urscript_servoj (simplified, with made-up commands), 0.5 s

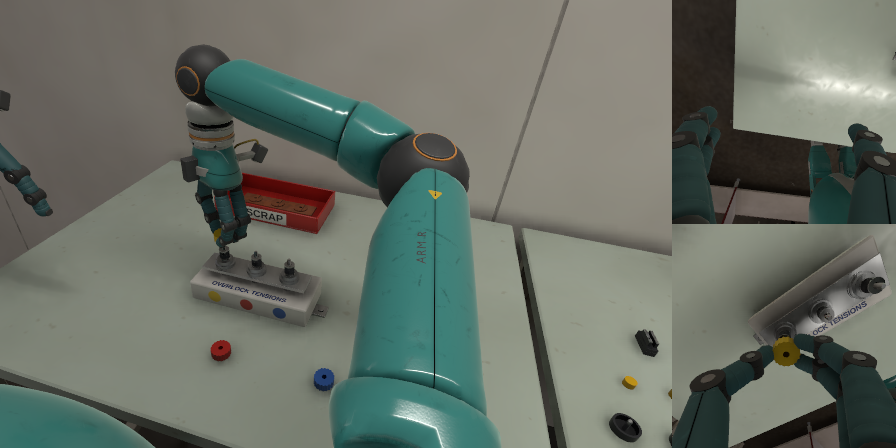R joints 130 37 -71 81 102 -99 -157, 514 28 120, 0 1 -100, -61 -79 0, 17, tips 0 -17 145, 12 18 146, -12 17 146. L joints 151 98 -96 113 -64 101 -44, 430 318 181, 0 0 -100, 0 -100 0, 126, tips 0 75 145, 12 -74 147, -12 -74 147. Torso joints 340. Base. Camera 27 -204 482, 83 9 -55, 15 -99 6
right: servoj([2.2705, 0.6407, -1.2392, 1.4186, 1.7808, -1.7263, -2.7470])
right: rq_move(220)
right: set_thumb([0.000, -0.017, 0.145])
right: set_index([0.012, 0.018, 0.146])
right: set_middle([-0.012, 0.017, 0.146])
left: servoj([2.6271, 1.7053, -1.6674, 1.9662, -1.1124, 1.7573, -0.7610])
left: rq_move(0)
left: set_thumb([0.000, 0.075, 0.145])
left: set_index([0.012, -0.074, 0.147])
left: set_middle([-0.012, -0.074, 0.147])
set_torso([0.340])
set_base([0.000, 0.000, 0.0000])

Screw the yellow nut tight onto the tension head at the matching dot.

right: servoj([2.2612, 0.6274, -1.2452, 1.4019, 1.7806, -1.7311, -2.7539])
right: rq_move(249)
right: set_thumb([0.000, -0.006, 0.141])
right: set_index([0.012, 0.008, 0.143])
right: set_middle([-0.012, 0.008, 0.143])
